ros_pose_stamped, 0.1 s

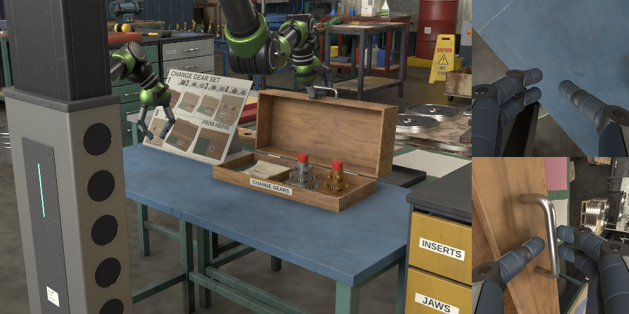R 765 -5 265, 79 4 -61, 61 3 79, 12, tips 0 -15 145, 12 14 147, -12 14 146. L 359 306 151, -2 1 -100, 77 -64 -2, 17, tips 0 18 146, 12 -17 146, -12 -17 147. Base. Camera -733 -1085 600, 69 67 -29, 69 -72 -1
right_pose: {position: {x: 0.7650, y: -0.0046, z: 0.2650}, orientation: {x: 0.619, y: 0.649, z: 0.320, w: 0.304}}
right_gripper: {position: 0.0118}
right_thumb: {thumb_x: 0.0000, thumb_y: -0.0147, thumb_z: 0.1454}
right_index: {index_x: 0.0115, index_y: 0.0140, index_z: 0.1466}
right_middle: {middle_x: -0.0115, middle_y: 0.0144, middle_z: 0.1464}
left_pose: {position: {x: 0.3589, y: 0.3055, z: 0.1514}, orientation: {x: -0.905, y: -0.425, z: 0.006, w: 0.011}}
left_gripper: {position: 0.0173}
left_thumb: {thumb_x: 0.0000, thumb_y: 0.0178, thumb_z: 0.1455}
left_index: {index_x: 0.0115, index_y: -0.0167, index_z: 0.1463}
left_middle: {middle_x: -0.0115, middle_y: -0.0165, middle_z: 0.1465}
base: {forward: 0.0000, left: 0.0000, turn_left: 0.000}

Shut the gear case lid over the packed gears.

right_pose: {position: {x: 0.7118, y: -0.0073, z: 0.2695}, orientation: {x: 0.609, y: 0.640, z: 0.339, w: 0.324}}
right_gripper: {position: 0.0078}
right_thumb: {thumb_x: 0.0000, thumb_y: -0.0126, thumb_z: 0.1449}
right_index: {index_x: 0.0115, index_y: 0.0118, index_z: 0.1461}
right_middle: {middle_x: -0.0115, middle_y: 0.0120, middle_z: 0.1460}
left_pose: {position: {x: 0.3586, y: 0.3055, z: 0.1516}, orientation: {x: -0.905, y: -0.425, z: 0.006, w: 0.011}}
left_gripper: {position: 0.0172}
left_thumb: {thumb_x: 0.0000, thumb_y: 0.0181, thumb_z: 0.1453}
left_index: {index_x: 0.0115, index_y: -0.0167, index_z: 0.1465}
base: {forward: -0.0002, left: 0.0000, turn_left: 0.000}
